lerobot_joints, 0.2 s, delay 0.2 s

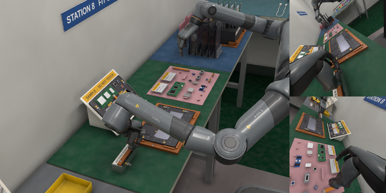R joints 18 66 -3 114 85 -77 -16, 546 -307 146, 0 0 -100, 68 74 0, 39, tips 17 8 124, 27 84 125, 6 44 75, -13 40 67. L joints 35 54 -15 80 95 -94 -70, 581 333 53, 0 -1 -100, -4 100 -1, 0, tips 16 -34 108, 25 -55 110, 6 -45 63, -14 -43 56. Torso joints 587. Base. Camera 184 1219 869, 31 -79 -53, -94 -34 -5
{"right_j1.pos": 18.0, "right_j2.pos": 66.2, "right_j3.pos": -2.6, "right_j4.pos": 113.8, "right_j5.pos": 85.4, "right_j6.pos": -76.9, "right_j7.pos": -16.4, "right_grip.pos": 41, "right_thumb_x.pos": 17.2, "right_thumb_y.pos": 8.0, "right_thumb_z.pos": 123.5, "right_index_x.pos": 26.9, "right_index_y.pos": 83.9, "right_index_z.pos": 125.3, "right_middle_x.pos": 5.6, "right_middle_y.pos": 44.0, "right_middle_z.pos": 75.1, "right_ring_x.pos": -13.1, "right_ring_y.pos": 40.2, "right_ring_z.pos": 67.2, "left_j1.pos": 35.1, "left_j2.pos": 53.5, "left_j3.pos": -15.2, "left_j4.pos": 79.6, "left_j5.pos": 94.6, "left_j6.pos": -93.8, "left_j7.pos": -70.3, "left_grip.pos": 0, "left_thumb_x.pos": 16.5, "left_thumb_y.pos": -34.0, "left_thumb_z.pos": 108.5, "left_index_x.pos": 24.6, "left_index_y.pos": -55.0, "left_index_z.pos": 109.9, "left_middle_x.pos": 5.6, "left_middle_y.pos": -44.8, "left_middle_z.pos": 63.3, "left_ring_x.pos": -13.6, "left_ring_y.pos": -42.8, "left_ring_z.pos": 56.4, "t1.pos": 587.0, "forward.pos": 0.0, "left.pos": 0.0, "turn_left.pos": 0.0}

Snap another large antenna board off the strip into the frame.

{"right_j1.pos": 18.1, "right_j2.pos": 66.2, "right_j3.pos": -2.7, "right_j4.pos": 113.8, "right_j5.pos": 85.4, "right_j6.pos": -76.9, "right_j7.pos": -16.4, "right_grip.pos": 41, "right_thumb_x.pos": 17.0, "right_thumb_y.pos": 7.6, "right_thumb_z.pos": 123.1, "right_index_x.pos": 26.9, "right_index_y.pos": 84.6, "right_index_z.pos": 125.3, "right_middle_x.pos": 5.6, "right_middle_y.pos": 44.0, "right_middle_z.pos": 75.5, "right_ring_x.pos": -13.1, "right_ring_y.pos": 40.3, "right_ring_z.pos": 67.2, "left_j1.pos": 34.4, "left_j2.pos": 47.8, "left_j3.pos": -19.6, "left_j4.pos": 88.3, "left_j5.pos": 89.8, "left_j6.pos": -88.0, "left_j7.pos": -60.6, "left_grip.pos": 0, "left_thumb_x.pos": 18.4, "left_thumb_y.pos": -42.0, "left_thumb_z.pos": 104.5, "left_index_x.pos": 23.6, "left_index_y.pos": -47.0, "left_index_z.pos": 104.9, "left_middle_x.pos": 5.6, "left_middle_y.pos": -44.9, "left_middle_z.pos": 63.1, "left_ring_x.pos": -13.5, "left_ring_y.pos": -42.8, "left_ring_z.pos": 56.3, "t1.pos": 587.0, "forward.pos": 0.0, "left.pos": 0.0, "turn_left.pos": 0.0}
